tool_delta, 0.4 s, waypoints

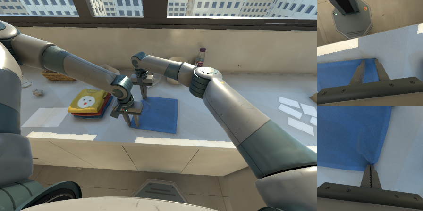R -97 507 540, 0 100 0, -99 0 12, 3. L -139 507 321, 0 100 0, -99 0 12, 36. Base. Head 6 48. Camera 522, 0 74 67, 100 0 0

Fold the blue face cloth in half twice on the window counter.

R500500503500500500501 L500494503500500500493 B500500500
